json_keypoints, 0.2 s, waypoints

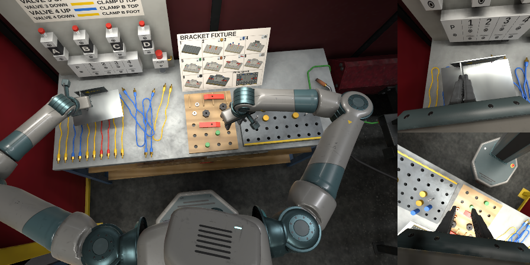R 486 -182 161, 0 0 -100, -34 94 0, 46. L 660 469 118, 44 6 -89, 13 -99 0, 3. Base. Camera 146 15 1199, 29 -4 -96, -9 -100 2
{"right": {"points": [485.9, -181.3, 280.6, 497.3, -212.8, 160.8, 474.8, -150.6, 160.5]}, "left": {"points": [607.2, 461.9, 225.4, 661.8, 457.7, 118.0, 658.8, 480.4, 118.0]}, "base": [0.0, 0.0, 0.000]}

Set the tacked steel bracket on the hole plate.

{"right": {"points": [485.8, -181.5, 280.7, 497.4, -212.9, 160.9, 474.8, -150.8, 160.6]}, "left": {"points": [563.7, 402.3, 227.7, 613.2, 400.6, 118.0, 609.1, 420.2, 117.7]}}
